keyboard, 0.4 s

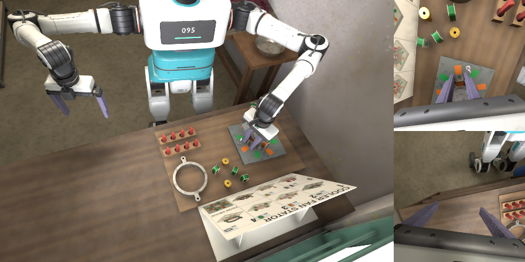R -340 706 488, 0 100 0, 100 0 -1, 128. L 282 838 461, 0 100 1, -65 -1 76, 30. Base. Camera 900, 6 85 52, 100 -8 0

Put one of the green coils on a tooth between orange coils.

L> a32 r42 s30 q22 z5
